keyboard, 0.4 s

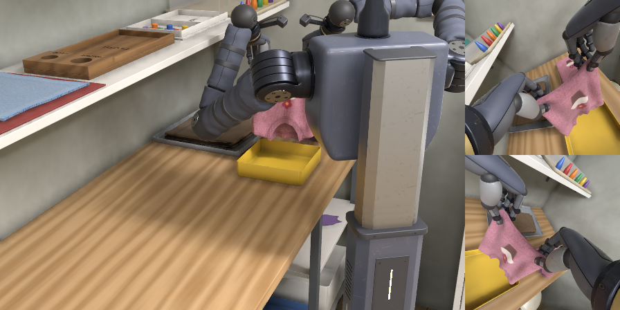R 222 488 1839, -13 99 7, -35 -11 93, 2, tips 17 36 125, 20 55 127, 4 52 126, -13 47 122, -28 49 110. L 93 492 1840, 14 99 9, -23 12 -97, 4, tips 16 -33 125, 22 -53 126, 4 -52 126, -13 -48 122, -28 -49 110. Base. Camera 798, -1 39 92, 100 2 0

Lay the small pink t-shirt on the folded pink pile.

R> x2 L> x4 B 14 0 -2.5
